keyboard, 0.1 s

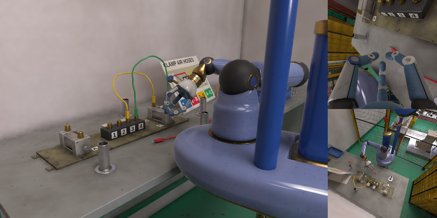R 16 302 990, -66 63 -42, 54 78 33, 18, tips 0 -18 147, 15 8 147, -15 8 146. Base. Camera 428, 0 29 96, 100 1 0

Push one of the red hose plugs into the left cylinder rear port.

> a3 f16 s3 z28 thumb 0 -5 0 index 4 3 0 middle -5 4 0
